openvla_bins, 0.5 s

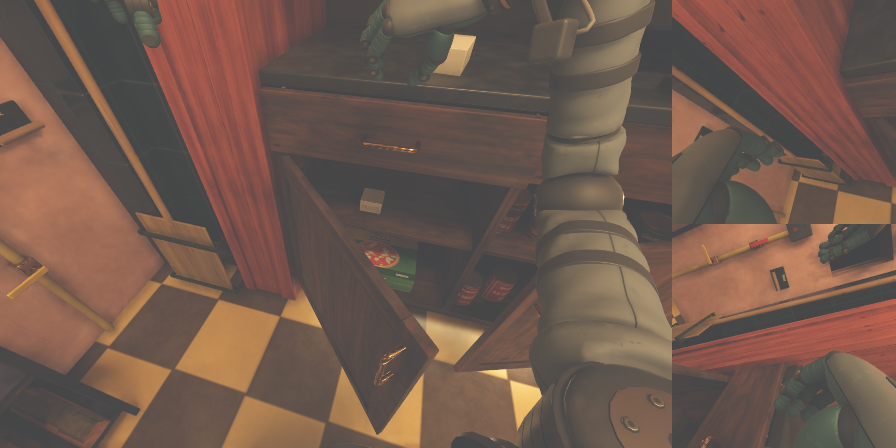R 82 -211 384, -9 16 98, -98 -21 -5, 35, tips 15 20 124, 21 69 125, 4 71 125, -12 73 122, -27 73 109. L -188 -203 274, 0 71 71, 44 64 -63, 96, tips 15 12 123, 21 -106 124, 4 -106 125, -13 -107 122, -28 -104 102. Camera 619, 0 -70 -71

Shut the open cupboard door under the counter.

87 211 108 89 127 117 38 128 136 127 128 122 127 128 123 127 128 122 127 128 123 128 128 128 128 128 128 128 255 128 128 128 128 128 128 128 128 128 128 128 128 128 128 128
